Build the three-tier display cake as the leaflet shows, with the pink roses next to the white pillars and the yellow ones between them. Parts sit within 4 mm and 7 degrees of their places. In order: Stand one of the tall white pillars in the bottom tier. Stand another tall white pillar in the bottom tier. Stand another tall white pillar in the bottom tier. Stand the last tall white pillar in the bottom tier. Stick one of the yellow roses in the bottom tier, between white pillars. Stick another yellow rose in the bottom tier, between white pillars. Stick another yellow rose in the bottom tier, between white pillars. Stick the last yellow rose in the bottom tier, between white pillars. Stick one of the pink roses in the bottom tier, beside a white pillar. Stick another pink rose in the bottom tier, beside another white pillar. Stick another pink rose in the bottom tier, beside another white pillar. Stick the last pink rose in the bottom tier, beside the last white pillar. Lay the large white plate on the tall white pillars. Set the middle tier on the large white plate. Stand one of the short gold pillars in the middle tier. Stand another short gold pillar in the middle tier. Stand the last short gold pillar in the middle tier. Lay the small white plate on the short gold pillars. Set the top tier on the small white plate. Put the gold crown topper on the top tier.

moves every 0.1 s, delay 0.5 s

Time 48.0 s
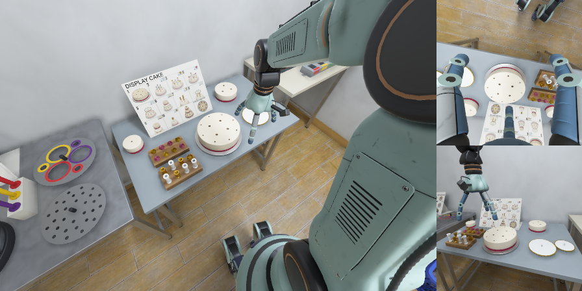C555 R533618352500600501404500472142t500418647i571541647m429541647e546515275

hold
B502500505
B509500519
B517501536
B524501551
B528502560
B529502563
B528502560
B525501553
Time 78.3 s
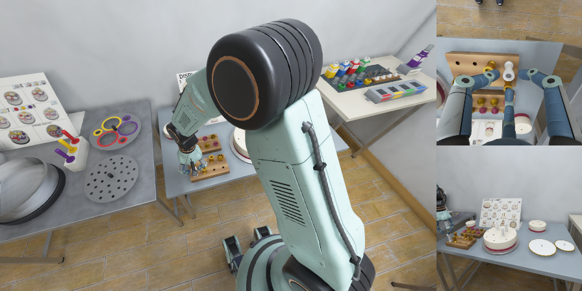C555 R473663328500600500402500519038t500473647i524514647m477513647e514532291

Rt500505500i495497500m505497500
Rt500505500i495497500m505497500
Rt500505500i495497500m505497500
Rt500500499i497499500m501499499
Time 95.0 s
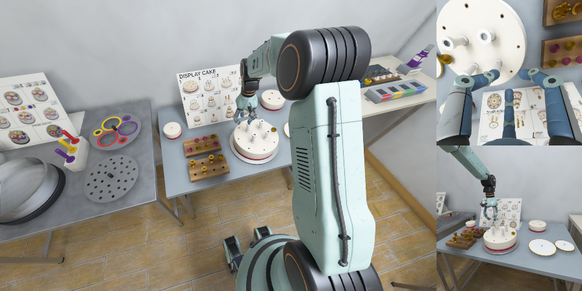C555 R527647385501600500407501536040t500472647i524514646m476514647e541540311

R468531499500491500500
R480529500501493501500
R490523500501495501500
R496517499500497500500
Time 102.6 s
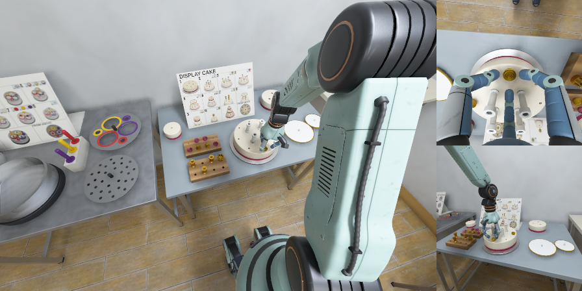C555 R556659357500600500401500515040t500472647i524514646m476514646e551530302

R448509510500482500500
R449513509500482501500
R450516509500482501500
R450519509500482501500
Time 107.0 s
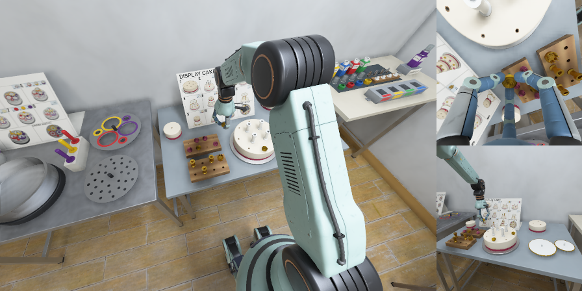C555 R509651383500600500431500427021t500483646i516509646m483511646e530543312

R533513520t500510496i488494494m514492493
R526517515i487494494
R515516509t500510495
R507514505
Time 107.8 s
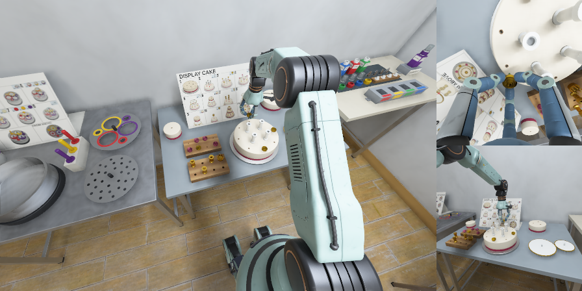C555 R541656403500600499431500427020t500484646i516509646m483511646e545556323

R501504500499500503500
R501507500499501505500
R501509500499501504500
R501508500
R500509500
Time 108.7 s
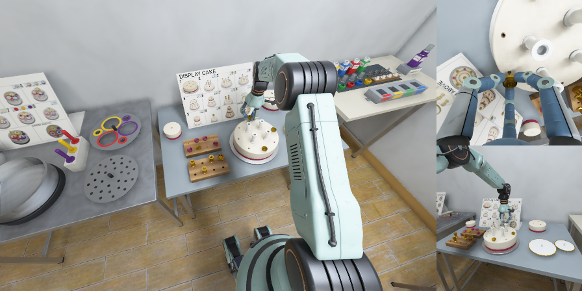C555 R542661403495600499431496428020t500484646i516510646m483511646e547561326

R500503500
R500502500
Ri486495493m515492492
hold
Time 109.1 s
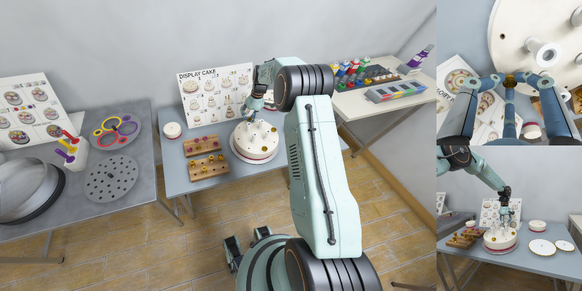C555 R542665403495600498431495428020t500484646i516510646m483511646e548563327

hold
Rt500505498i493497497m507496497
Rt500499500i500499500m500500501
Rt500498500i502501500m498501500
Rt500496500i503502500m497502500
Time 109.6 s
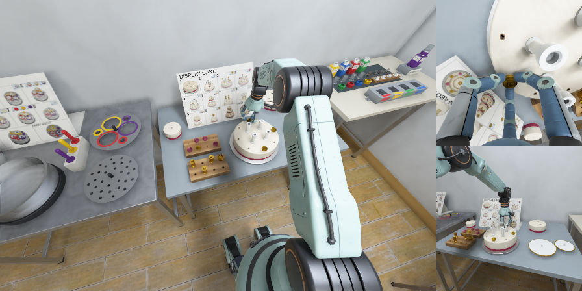C555 R542666403495600499431495428022t500483646i516510646m483512647e548563327

Rt500490500i507504500m493504499
Ri507504500
Ri505502500m496501500
Rm499499500
R500496500
R500489500
R498481501
R493474502500501499500
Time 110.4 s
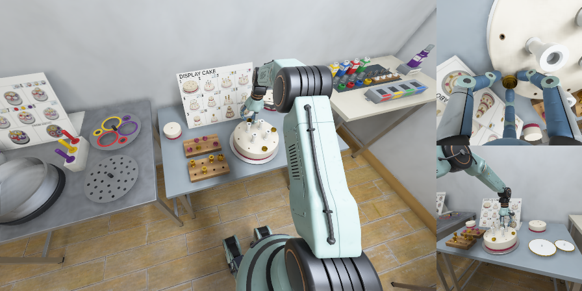C555 R542666403495600498431495428034t500476646i521513646m478514646e548564327

R480475502500503499500
R461483503500504499500
R448495500499505499500
R445504495500506499500
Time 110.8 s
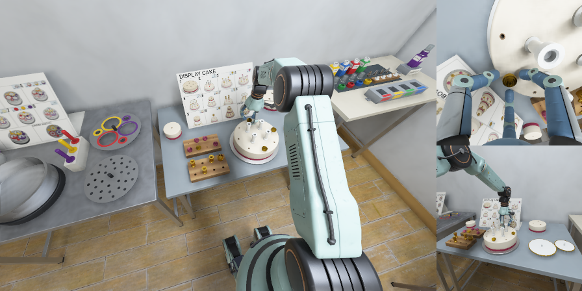C555 R542664403495600499431495428040t500472646i524514646m476514646e548562327

R446508489500506499500
R449510484500506500500
R451513479500506500500
R453513475500505499500
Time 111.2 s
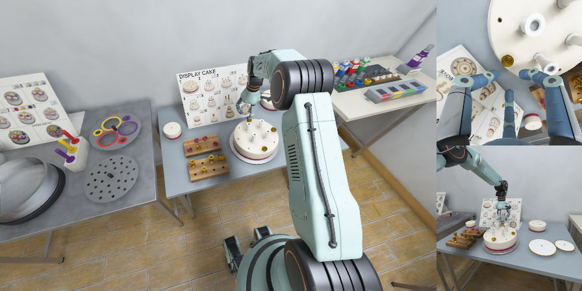C555 R536655404496600499429496430040t500472646i524514646m476514646e543559325

R456513471500505499500
R458514467500505499500
R460514464500506500500
R463514462500506500500
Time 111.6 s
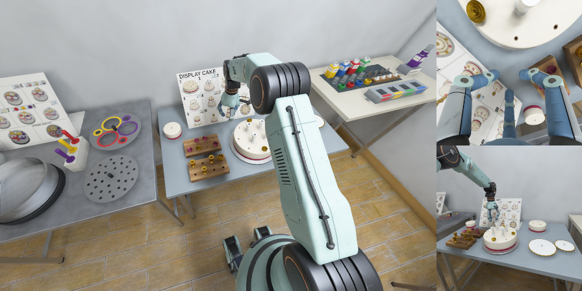C555 R510658399497600499422497437040t500472646i524514646m476514646e532560323

R468513462500505499500
R475510466500504499500
R482507473500503500500
R488506480500503500500
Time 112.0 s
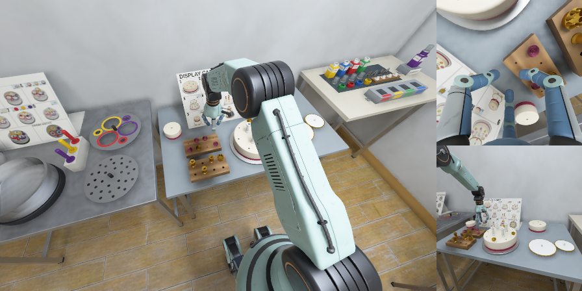C555 R491664387499600499417499444040t500472646i524514646m476514646e522557318

R493503489
R497501495
hold
hold
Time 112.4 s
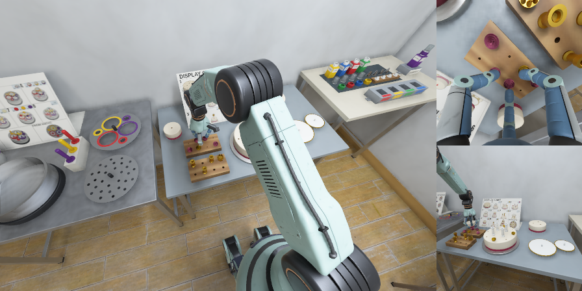C555 R477669371500600500413500450040t500472646i524514646m476514646e514554312

hold
R501505501
R501510500
R500513500
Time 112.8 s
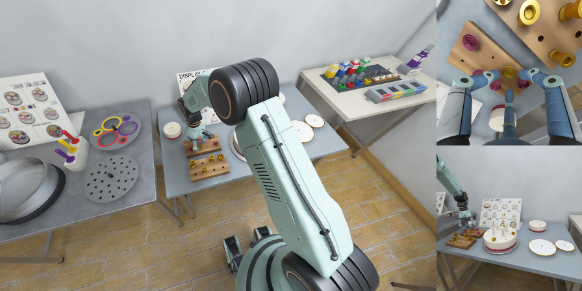C555 R474671365500600500412500453040t500472646i524514646m476514646e512552310

R500514500
R500512500
R500509500t500504500i496498500m504498500
R500506500
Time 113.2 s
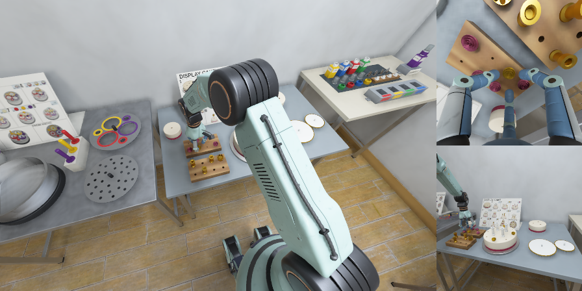C555 R474672365500600500412500453040t500472646i524514646m476514646e512553311

Rt500504500m504498500
R500501500t500504500i496498500m504498500
Rt500504500m504498500
Rt500504500i496498500m504498500
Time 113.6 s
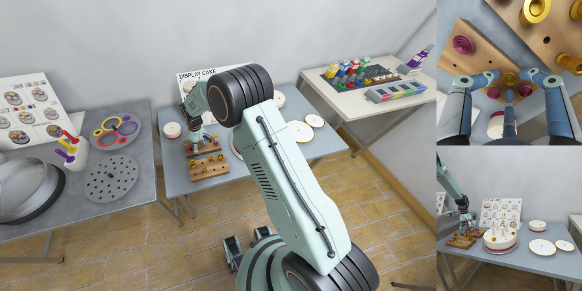C555 R474677365500600500412500453040t500472646i524514646m476514646e511556312

Rt500504500i496498500m504497500
Rt500504500i496498500m504497500
R500497500t500501500i499499500m501499500
R500491500t500504498i494496497m506496497
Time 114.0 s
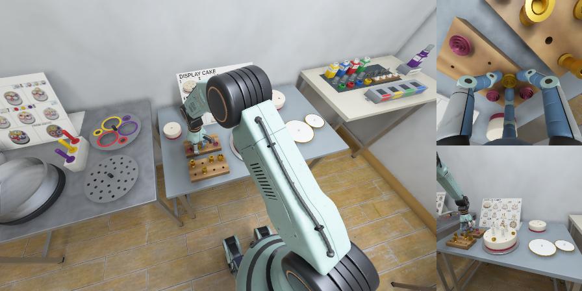C555 R474679365500600500412500453028t500478646i520511646m481512646e511557313

R501483500t500509496i489493494m512493494
R502474500t500511495i487492493m514492492
R511469501500502500500t500510495i488493493
R526468504500503500500m512493493
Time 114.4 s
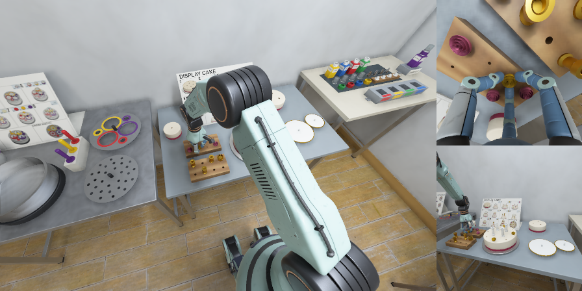C555 R474678365500600500412500453022t500481647i517510647m483510647e511557313

R539472505500504500500
R546478506499504500500
R548484507499504500500
R549489507500504500500
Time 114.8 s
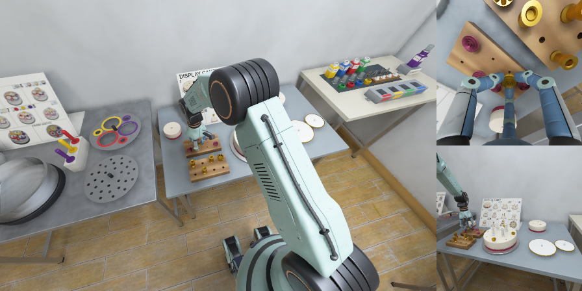C555 R475670365500600500412500453020t500482646i516509646m485509646e512553311

R550492507500504499500
R550494506500504499500
R547497506500504499500
R540501506500503500500
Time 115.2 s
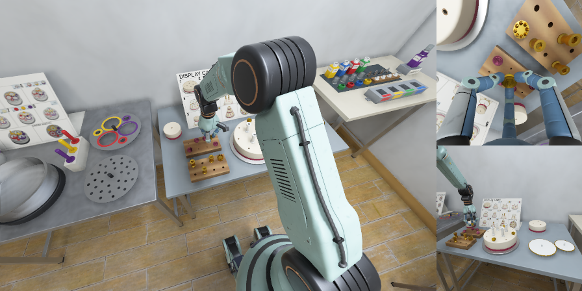C555 R492659368499600500409499458020t500482646i516509646m485509646e522543308

R530506504500502500500
R520508503
R510507501500501499500
R503504500
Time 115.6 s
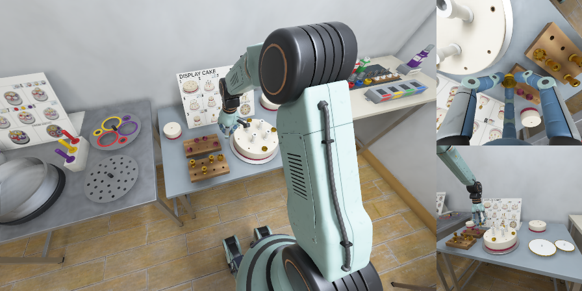C555 R514655371500600500407500464020t500482646i516509646m485509646e532538307

hold
R500500501
hold
R500502500
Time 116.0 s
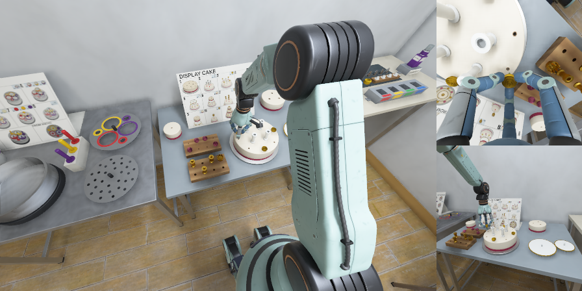C555 R525658373499600500406499466020t500482646i516509646m485509646e538538308

R500506501
R500508501
R500509501
R500509500
R500509500
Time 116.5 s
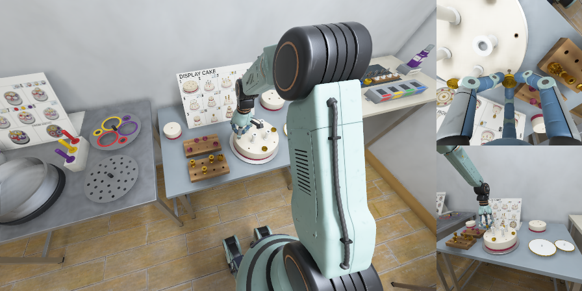C555 R526658373500600500406500467020t500482646i516509646m485509646e538538309

R500509500
R500508500
R500506499
R500505500
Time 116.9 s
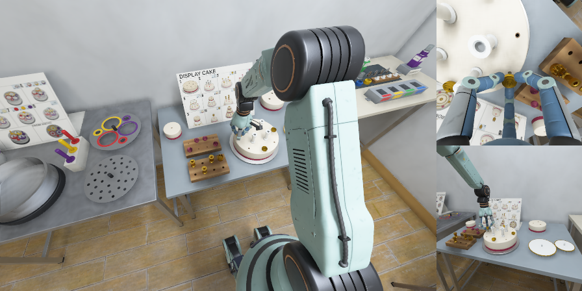C555 R526662373500600500406500467020t500482646i516509646m485509646e538540311

R500503500
hold
hold
Rt500508497i491495496m510494495
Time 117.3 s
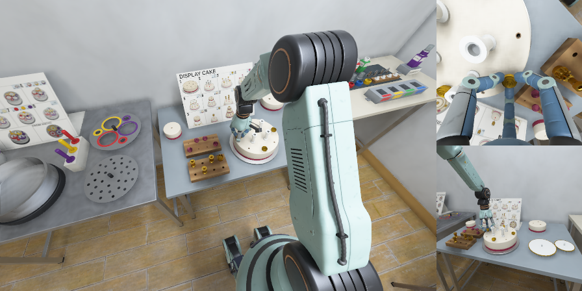C555 R526666373500600500406500467020t500482646i516509646m485509646e538542312

Rt500503499i496498499m504498499
Rt500499500i501500500m499500500
Rt500497500i502501500m498501500
Rt500495500i504502500m496502500
Rt500492500i507504500m493504500
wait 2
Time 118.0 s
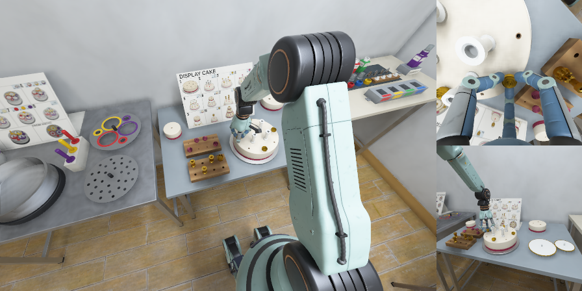C555 R526666373500600500406500467021t500482646i516509646m484510646e538542313

hold
R500495500
R500488500
R497482500500502500500
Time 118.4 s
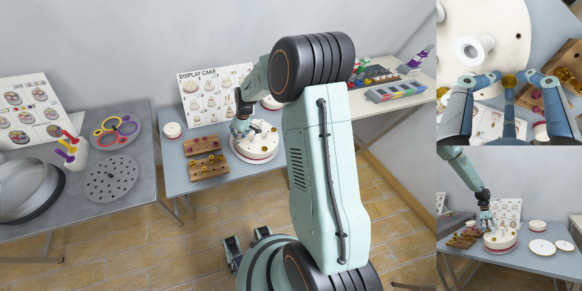C555 R526667373500600500406500467034t500474646i522512646m479512646e538543313

R493478500500505500500
R481482500500509500500
R467489499500513500500
R460498498499516500500
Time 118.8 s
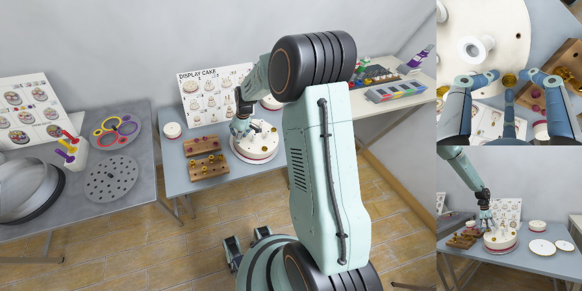C555 R526665373500600500406500467039t500472646i524514646m476514646e538542312

R459505498499517500500
R462513499500516500500
R465519499500516500500
R474523499500514500500
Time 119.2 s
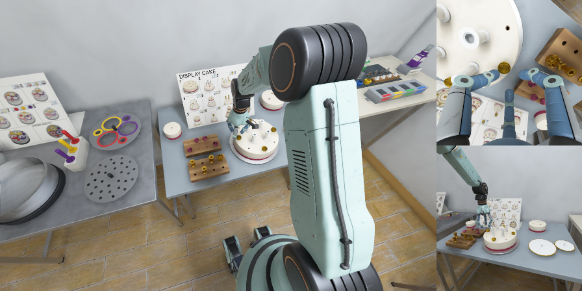C555 R520657373500600500403500476039t500472646i524514646m476514646e536538309

R483523500500512501500
R492519500501509501500
R497514500501506500500
R499508499
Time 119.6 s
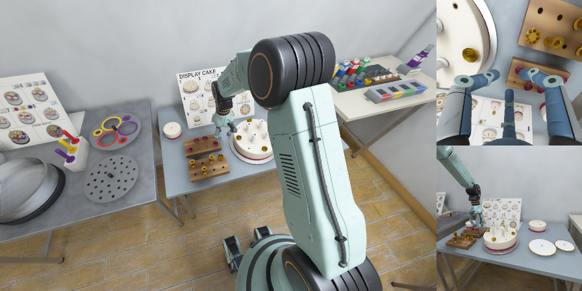C555 R503660372500600500400500501039t500472646i524514646m476514646e529542309

hold
hold
hold
R500504501
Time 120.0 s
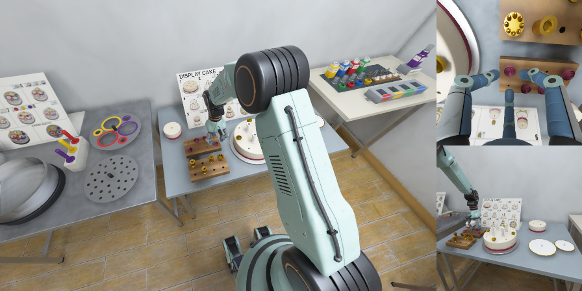C555 R496669372500600500401500517039t500472646i524514646m476514646e524548313

R499509501
R499513500
R500514500
R500512500
R500509500t500504500i497498500m504498500
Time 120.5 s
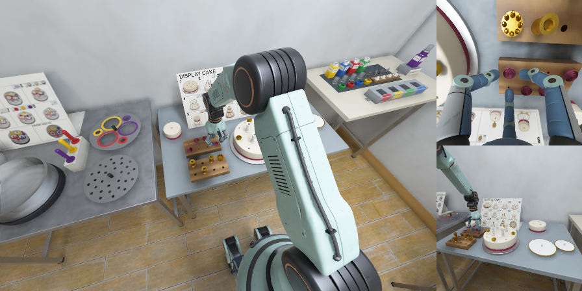C555 R496671372500600500402500518039t500472646i524514646m476514646e523549313

R500506500
R500503500t500504500i497498500m504498500
Rt500504500i497498500m504497500
Rt500504500i497498500m504497500
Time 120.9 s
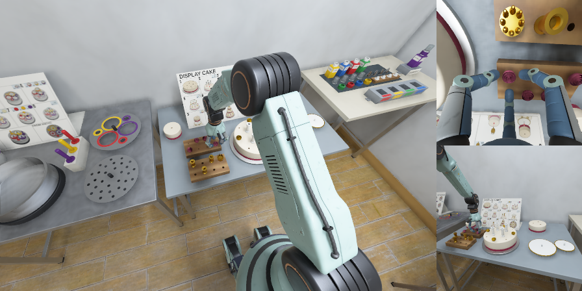C555 R496676372500600500402500518039t500472646i524514646m476514646e522552315

Rt500504500i497498500m504497500
Rt500504500i497498500m504498500
R500499500t500504500i496498500m502499500
R500494500t500499500m500500499
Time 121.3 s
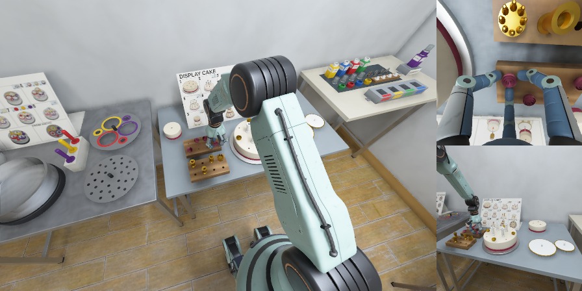C555 R496678372500600500402500518032t500476646i522512646m480512646e522554316

R500486499t500503498i496498498m506496497
R502476498t500507497i492495496m511494495
R506469497t500508497i492495496m511494495
R517466491
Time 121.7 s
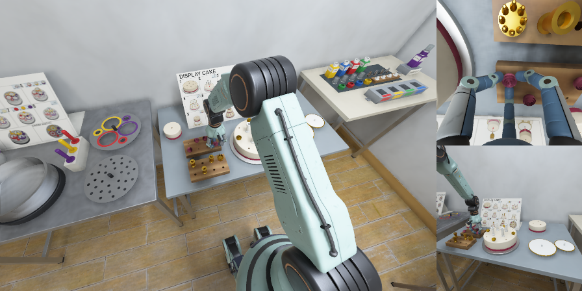C555 R496678372500600500402500518024t500481646i518510646m483510647e522554316

R529466484
R538470482t500508497i491495496
R543473483499500500500i490494495m511493495
R545477485t500510496i489493494m512492494
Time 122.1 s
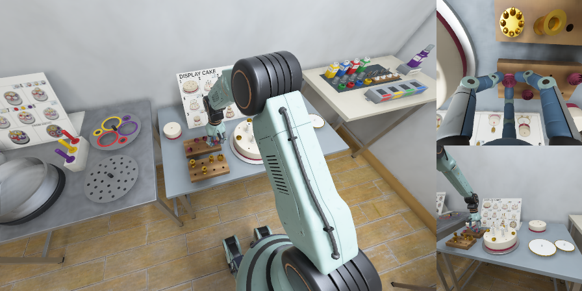C555 R496674372500600500402500518022t500481646i517510646m484509646e523550314

R547479487t500510495i488493493m513492493
R548481490i488493494
R549483493t500508496i491494495m511494494
R551485497t500509496i490493495m513493494
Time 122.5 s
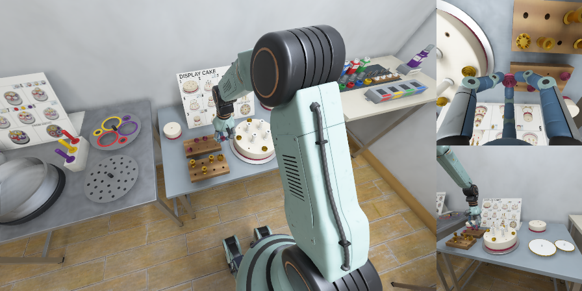C555 R508658366500600501402500518021t500482646i517509646m485509646e530537306

R552488501t500510495i489493494m513493493
R552492505t500509496i491494495m511494494
R551498509t500510496i489494495m512493494
R548508513i488493494m513492493
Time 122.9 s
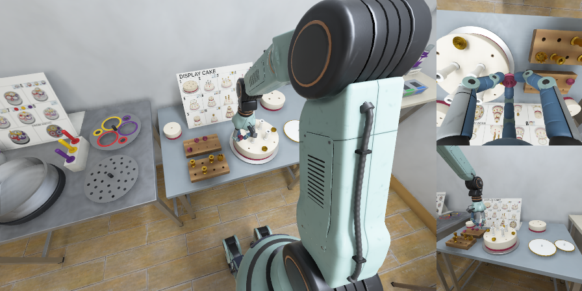C555 R528649361500600500402500518020t500482646i516509646m485509646e540528298

R543518516500500500500t500507497i493495496m508494496
R530525513t500508497i491494496m510494495
R517528509t500507497i492495496m509494496
R507525505t500509496i491494495m511494494
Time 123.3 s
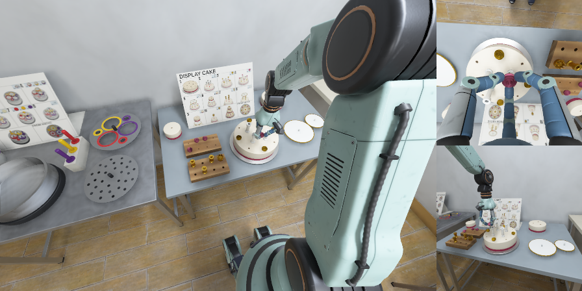C555 R548644361500600500402500518020t500482646i516509646m485509646e549525295

R502518502t500508496i492495496m509494495
R500509500t500507497i493495497m509495496
hold
hold
